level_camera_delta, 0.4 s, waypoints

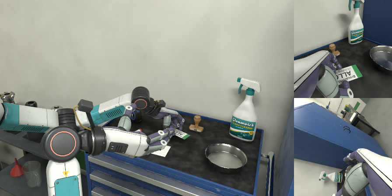R 15 298 541, 49 -9 87, 82 38 -42, 93, tips 15 -10 122, 21 103 119, 4 105 123, -13 105 119, -28 101 98. L 135 543 872, 38 85 -35, -66 -1 -75, 15, tips 17 -23 104, 17 -72 105, 7 -33 78, -8 -29 71, -17 -31 63. Camera 1560, 1 40 92, 100 -2 0

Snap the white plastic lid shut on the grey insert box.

R500500500 L484499585500523499496t500497499i500502499m500500500r500500498l500500501
